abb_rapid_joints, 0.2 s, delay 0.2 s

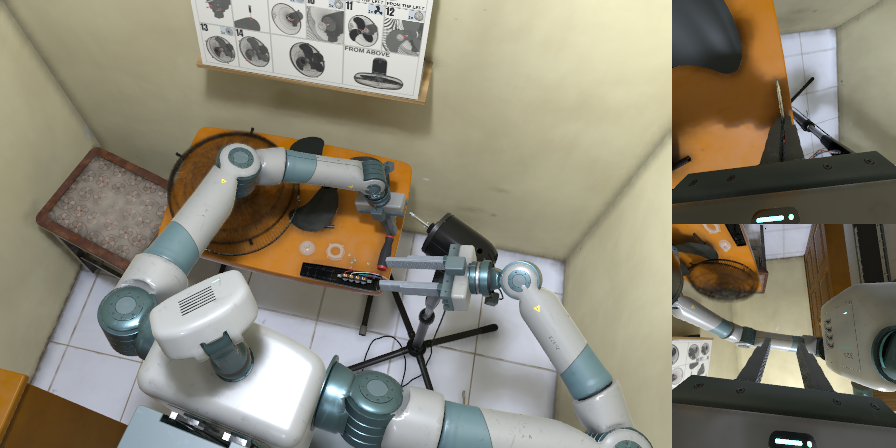R joints 58 83 -48 134 -26 56 131, 348 -188 1093, -16 94 -32, -97 -8 25, 48. L joints 78 3 -106 68 -87 56 -111, 638 -120 675, -2 -27 -96, 9 -96 26, 4. Torso joints 626. Base. Camera -102 -276 2259, 40 18 -90, 35 -94 -3
T_ROB_R: MoveAbsJ [57.8,82.8,-48.2,134.2,-26.2,56.1,130.9], vmax, fine, tool0;
T_ROB_R: g_MoveTo 48.4;
T_ROB_L: MoveAbsJ [78.0,2.9,-105.9,67.7,-87.4,56.4,-111.1], vmax, fine, tool0;
T_ROB_L: g_MoveTo 4.1;
Set_torso [626.3];
Set_base [0.0,0.0,0.0];

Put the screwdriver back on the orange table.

T_ROB_L: MoveAbsJ [77.6,2.8,-106.0,67.4,-87.5,56.2,-111.2], vmax, fine, tool0;
T_ROB_L: g_MoveTo 0.2;
Set_base [0.0,0.1,0.0];
